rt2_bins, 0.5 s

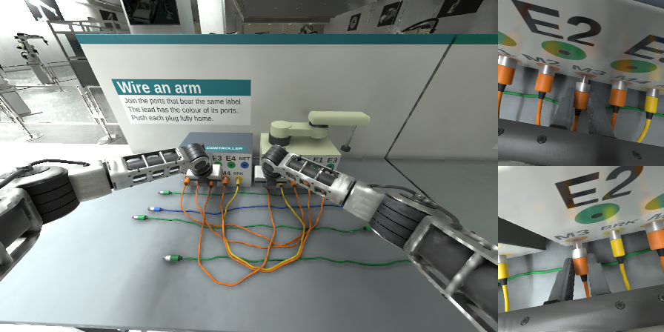R 616 -47 55, 47 2 -88, 3 -100 0, 19. L 614 177 56, 46 0 -89, 0 -100 0, 19. Base. Head 3 36. Camera 127 4 499, 81 4 -59, 5 -100 0

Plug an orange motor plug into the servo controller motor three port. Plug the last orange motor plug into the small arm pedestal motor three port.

0 142 128 128 128 128 128 255 141 128 128 128 128 128 254 128 128 128 128 128
